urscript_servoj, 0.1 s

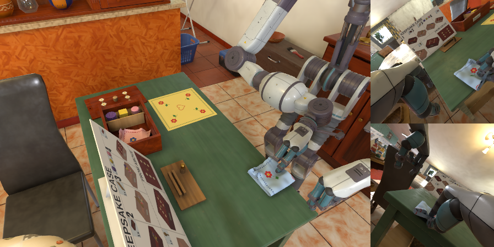R joints 37 17 -85 107 -40 -86 86, 486 155 27, 52 2 -85, 85 3 52, 0, tips 22 43 154, 25 67 155, 9 54 93. L joints 10 48 -10 118 44 -65 7, 552 327 105, -1 0 -100, -94 35 1, 33, tips 21 -21 153, 22 -95 155, 9 -54 93. Torso joints 554. Base. Camera 1061 368 695, -44 -60 -67, -81 59 0
servoj([0.6425, 0.2920, -1.4889, 1.8738, -0.7036, -1.4934, 1.4930]) # right
rq_move(255) # right
set_thumb([0.022, 0.043, 0.154]) # right
set_index([0.025, 0.067, 0.155]) # right
set_middle([0.009, 0.054, 0.093]) # right
servoj([0.1790, 0.8452, -0.1729, 2.0597, 0.7727, -1.1340, 0.1269]) # left
rq_move(184) # left
set_thumb([0.021, -0.021, 0.153]) # left
set_index([0.022, -0.095, 0.155]) # left
set_middle([0.009, -0.054, 0.093]) # left
set_torso([0.554])
set_base([0.000, 0.000, 0.0000])

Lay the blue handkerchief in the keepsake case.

servoj([0.6467, 0.2919, -1.4724, 1.8804, -0.6652, -1.4907, 1.4758]) # right
set_thumb([0.021, 0.043, 0.153]) # right
set_index([0.026, 0.061, 0.154]) # right
rq_move(185) # left
set_index([0.021, -0.094, 0.155]) # left
set_base([0.000, 0.000, 0.0001])
